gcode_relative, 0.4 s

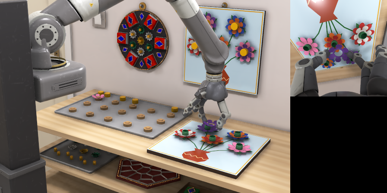R 625 -257 898, 7 3 -100, 9 100 4, 51, tips 0 -39 176, 30 114 166, 0 35 178, -30 114 165. Base. Camera -680 -1134 1527, 69 65 -32, 69 -72 1

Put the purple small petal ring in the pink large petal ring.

G91 G1 X-7.4 Y-88.8 Z-6.0 A0.2 B-0.1 C-4.4 S36.1
